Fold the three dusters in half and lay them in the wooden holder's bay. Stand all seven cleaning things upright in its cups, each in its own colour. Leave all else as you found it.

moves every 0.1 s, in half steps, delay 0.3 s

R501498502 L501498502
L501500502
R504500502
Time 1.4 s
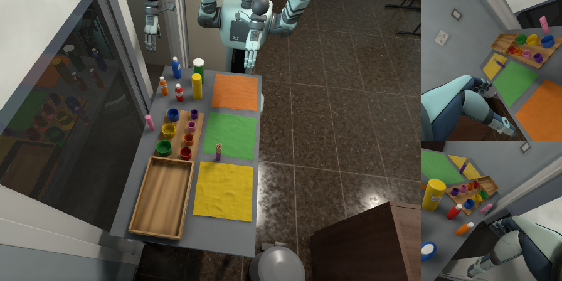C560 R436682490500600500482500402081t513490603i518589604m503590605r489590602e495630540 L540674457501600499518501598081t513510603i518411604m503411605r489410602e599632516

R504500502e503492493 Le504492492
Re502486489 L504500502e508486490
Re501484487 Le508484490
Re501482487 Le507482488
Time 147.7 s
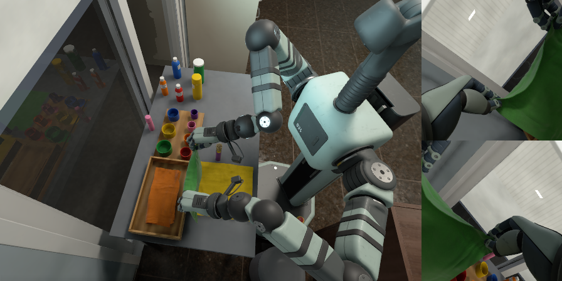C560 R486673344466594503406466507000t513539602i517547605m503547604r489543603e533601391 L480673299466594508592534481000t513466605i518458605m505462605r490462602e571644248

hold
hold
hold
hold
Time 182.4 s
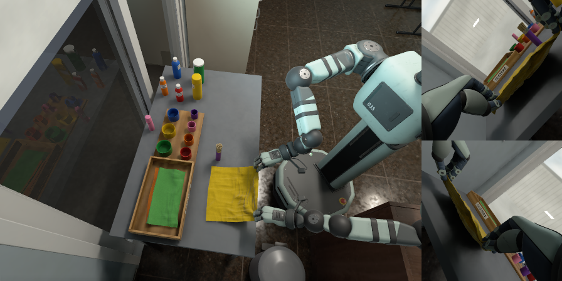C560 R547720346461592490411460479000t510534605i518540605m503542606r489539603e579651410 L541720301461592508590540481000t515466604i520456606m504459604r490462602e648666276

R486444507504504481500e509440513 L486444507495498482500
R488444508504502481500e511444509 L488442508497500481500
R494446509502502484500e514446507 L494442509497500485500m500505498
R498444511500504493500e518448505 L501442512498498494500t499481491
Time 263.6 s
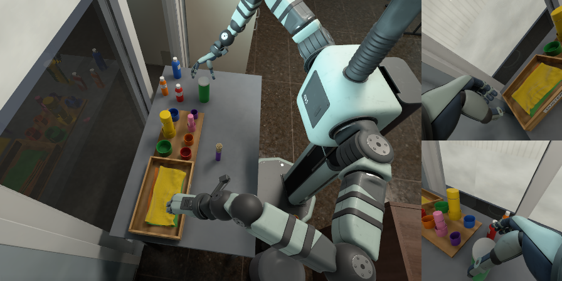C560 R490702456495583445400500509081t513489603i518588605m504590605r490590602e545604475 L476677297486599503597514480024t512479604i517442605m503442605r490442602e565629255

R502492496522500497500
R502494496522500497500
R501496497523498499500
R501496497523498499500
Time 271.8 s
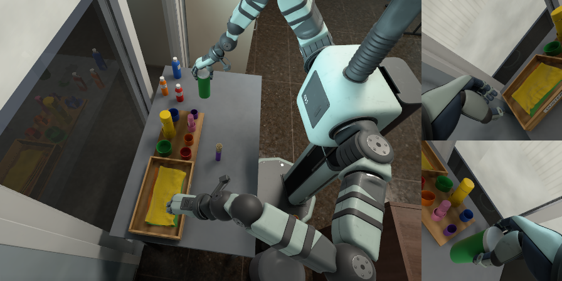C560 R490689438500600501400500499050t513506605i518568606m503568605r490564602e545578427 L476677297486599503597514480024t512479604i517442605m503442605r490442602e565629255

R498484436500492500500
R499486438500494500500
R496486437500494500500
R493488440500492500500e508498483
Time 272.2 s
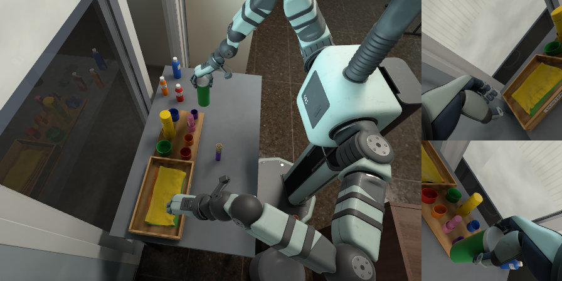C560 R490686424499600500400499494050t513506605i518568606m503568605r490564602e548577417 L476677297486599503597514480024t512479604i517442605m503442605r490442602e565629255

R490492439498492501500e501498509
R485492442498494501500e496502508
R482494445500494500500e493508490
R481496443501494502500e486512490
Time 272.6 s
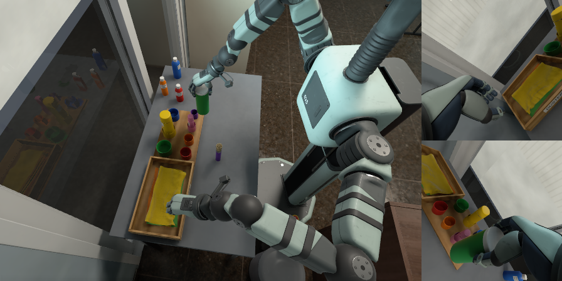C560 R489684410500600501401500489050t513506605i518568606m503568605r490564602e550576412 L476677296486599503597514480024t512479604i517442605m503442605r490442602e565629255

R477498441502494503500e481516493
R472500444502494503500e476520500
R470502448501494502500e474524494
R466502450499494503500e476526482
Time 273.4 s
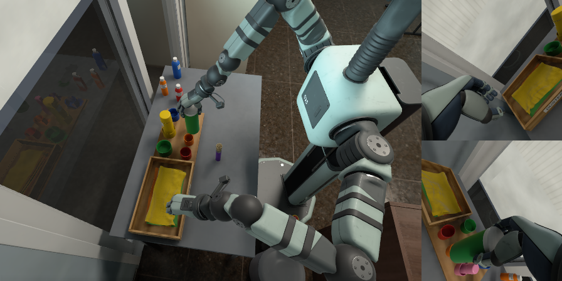C560 R477685385497600502402497480050t513506605i518568606m503568605r490564602e544583408 L476677297486599503597514480024t512479604i517442605m503442605r490442602e565629255

R449506482
R444506489
R442508496
R441510499
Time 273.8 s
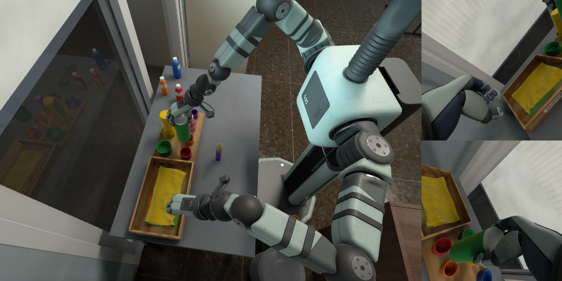C560 R467686377497600503403497477050t513506605i518568606m504568606r490564602e537590407 L476677297486599503597514480024t512479604i517442605m503442605r490442602e565629255

R442514500
R451520502
R465532505
R479536505
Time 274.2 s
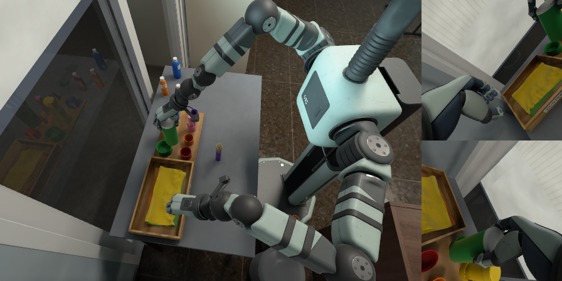C560 R454689375497600502403497477050t513505605i518567606m504568606r490564602e531599406 L476677297486599503597514480024t512479604i517442605m503442605r490442602e565629255

R489528505501500502500
R495516503
hold
hold
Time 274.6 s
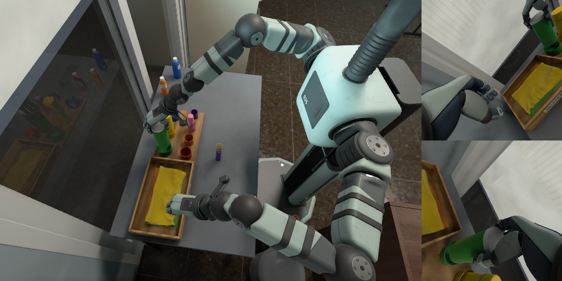C560 R447696376497600502403497477050t513506605i518567606m504568606r490564603e527608406 L476677297486599503597514480024t512479604i517442605m503442605r490442602e565629255

hold
hold
hold
R503500505
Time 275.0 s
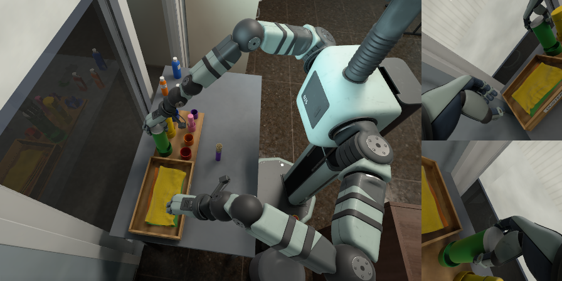C560 R446698376496600503403497477050t513505605i518567606m504568606r490564603e526609405 L476677297486599503597514480024t512479604i517442605m503442605r490442602e565629255

R503502505
R503506505
R505506504
R504508502
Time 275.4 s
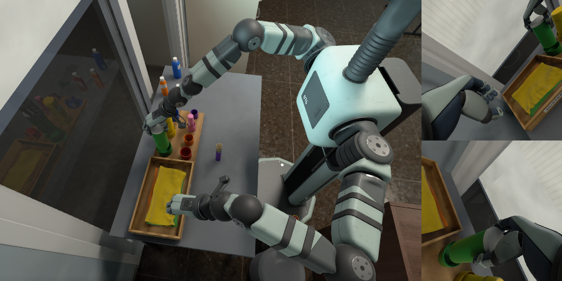C560 R446698376496600503403497477050t513505605i518567606m504568606r490564603e526610405 L476677297486599503597514480024t512479604i517442605m503442605r490442602e565629255

R504508502
R502508503
R502506503
R504506502
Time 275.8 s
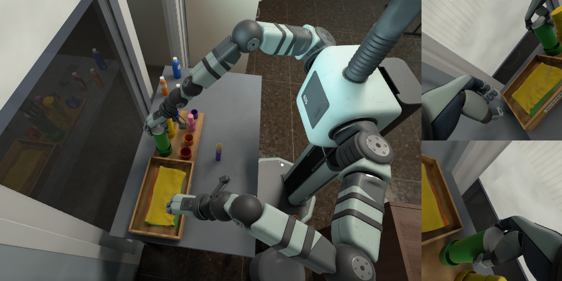C560 R446701376496600503403497477050t513505605i518567606m504568606r490564603e526611405 L476677297486599503597514480024t512479604i517442605m503442605r490442602e565629255

R504508502
R504508502
R501506502
R502508503t501520498m500487497
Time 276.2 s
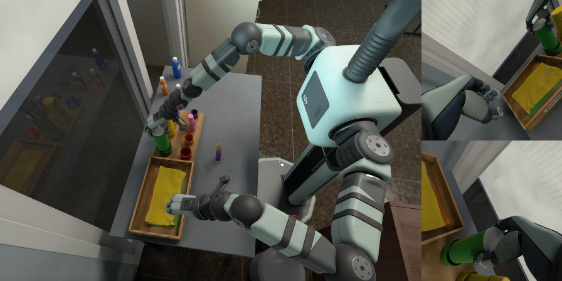C560 R446703376496600503403497477050t513505605i518567606m504568606r490564603e525613405 L476677297486599503597514480024t512479604i517442605m503442605r490442602e565629255

R504508502
R504506502
R501506502
R502508503
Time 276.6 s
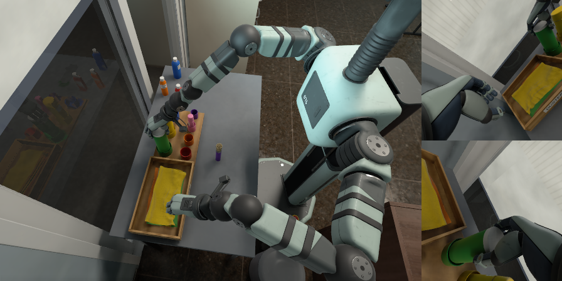C560 R446705376496600503403497477049t513505605i518567606m503568606r490563603e524614405 L476677297486599503597514480024t512479604i517442605m503442605r490442602e565629255

R504508502
R504508502
R504506502
R502506503t499521498i499492499
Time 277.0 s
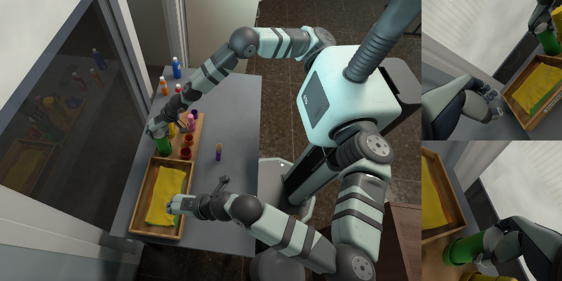C560 R446708376496600503403497477049t514505605i518567606m503567606r490563603e524616405 L476677297486599503597514480024t512479604i517442605m503442605r490442602e565629255

R502506503
R504506502
R503504501
R503504501
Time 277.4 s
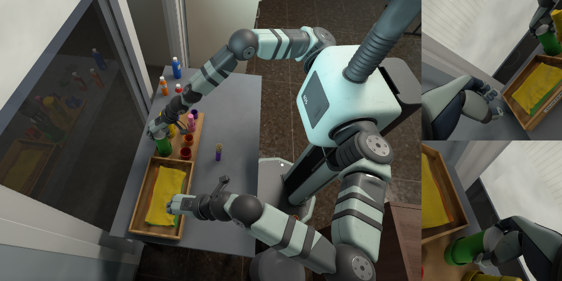C560 R446710376496600503403497477049t514505605i517567606m503567606r490563603e524618405 L476677297486599503597514480024t512479604i517442605m503442605r490442602e565629255

R502502503
R502500503
R502500503t498520498
R504502502
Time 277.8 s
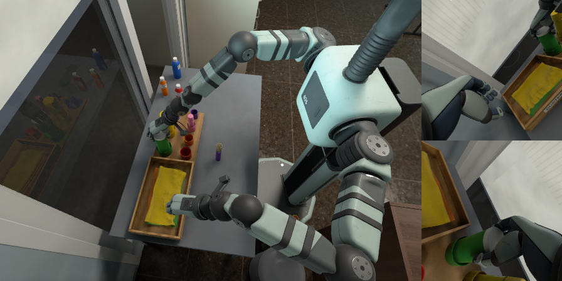C560 R446712376496600503403497477049t514505605i517567606m503567606r490563603e523619405 L476677297486599503597514480024t512479604i517442605m503442605r490442602e565629255

hold
R502496503
R502496503
hold
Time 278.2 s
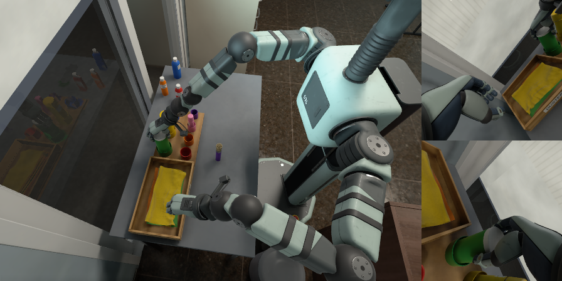C560 R446712376496600503403497477049t513505605i517567606m503567606r490563602e523620405 L477677297486599503597514480024t512479604i517442605m503442605r490442602e565629255

hold
hold
hold
R504498502t499516499i500494500m501491498
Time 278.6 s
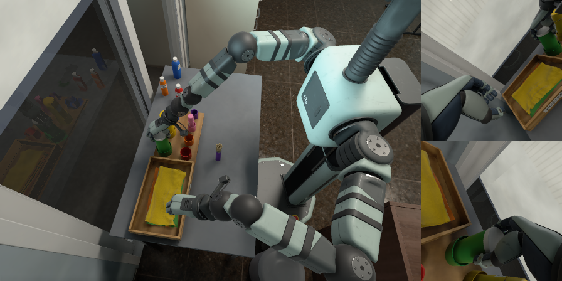C560 R446712376496600503403497477050t512505605i517567606m503567606r490563603e523619405 L476677297486599503597514480024t512479604i517442605m503442605r490442602e565629255

Rt500505500i500498500m500497499
Rt500499500i500501500m500501500
Rr500501500
Ri500501500m500501500r500502500
Rt499500500i500501500m500501500
Rt500498500i500503500m500503500r500504500
Rt500493500i500508500m500508500r500509500
Rt500491499i500511499m500511499r500512500
Rt500494499r500513500
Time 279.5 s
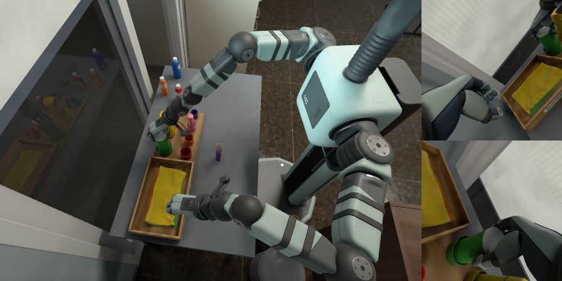C560 R446712376496600503403497477054t513502605i517569606m503569606r490565602e523619405 L476677297486599503597514480024t512479604i517442605m503442605r490442602e565629255

Rt500499500i500504500
R503488501t500501500
R503474501t500502500
R502454503t500503500
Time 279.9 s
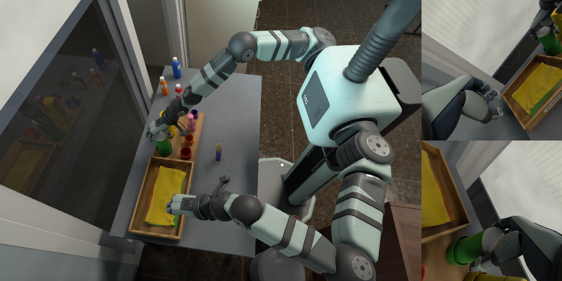C560 R446712376496600503403497477073t512494604i518580605m503580605r490579603e523619405 L476677297486599503597514480024t512479604i517442605m503442605r490442602e565629255

R502440503t500501500i500499500m500498501
R504428502t500504500i500496500m500494501r500496500
R505426504t500505500
R506430513i500496500
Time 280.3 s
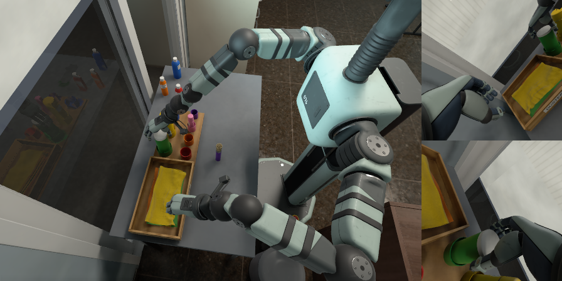C560 R446705376496600503403497477071t513497605i518580606m503581605r490581603e525613405 L476677297486599503597514480024t512479604i517442605m503442605r490442602e565629255

R506440523i500501500m500500499r500497500
R506454534497504499500t500506500i500497500m500498499
R510466547497510499500t500501500i500500499m500499500r500500499
R512478560499512498500t500503500i500499500m500498500r500499500
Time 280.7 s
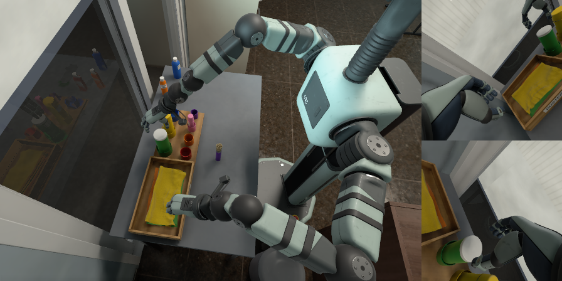C560 R447690378496600503403497477061t513502605i517576606m503575606r490578603e529602408 L476677297486599503597514480024t512479604i517442605m503442605r490442602e565629255

R514488570500512500500t500499500m500501500r500499500
R516496574500512500500i500499500m500501500
R517500578499514498500
R517500578499514498500
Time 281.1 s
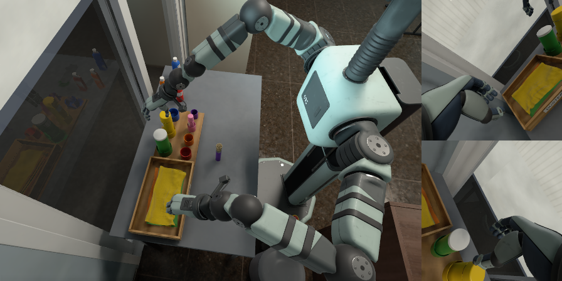C560 R448684388497600502401497484057t513505605i517576605m503574605r490576602e531596414 L476677297486599503597514480024t512479604i517442605m503442605r490442602e565629255

R517500578499512498500
R517498578500512500500
R517498578499512498500
R517500578499514498500
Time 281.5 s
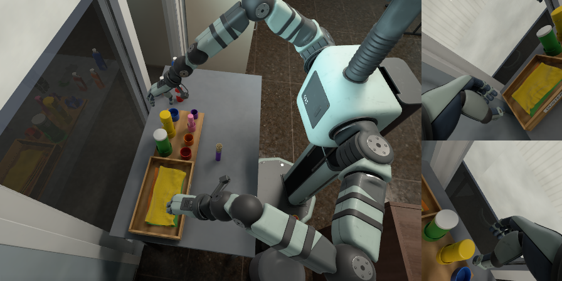C560 R451684404498600502400498493058t513504605i517574605m503575605r490575602e532592422 L476677297486599503597514480024t512479604i517442605m503442605r490442602e565629255

R516500576499514498500
R516500576499512498500
R517500578500512500500
R517498578500512500500
